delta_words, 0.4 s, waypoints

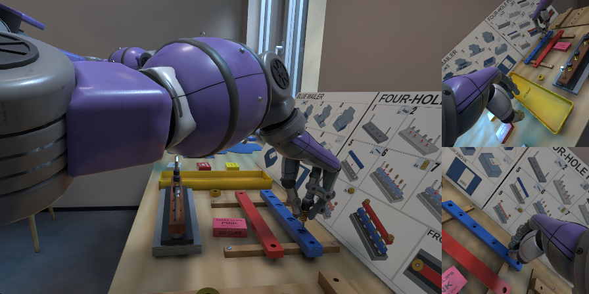R 142 180 428, -1 100 0, 95 1 31, 3, tips 15 38 124, 24 54 125, 6 56 125, -10 43 55. L -89 114 765, 0 100 1, -96 0 28, 36, tips 15 -21 124, 24 -72 125, 6 -72 125, -10 -40 66. Base. Camera 247, 1 19 98, 100 -4 0

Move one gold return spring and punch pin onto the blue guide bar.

R down 4 tipaway 0 close 3t500509497i499495498m500495498r500499501 L right 0 open 1t500500500i500499500r500500500 B500500500
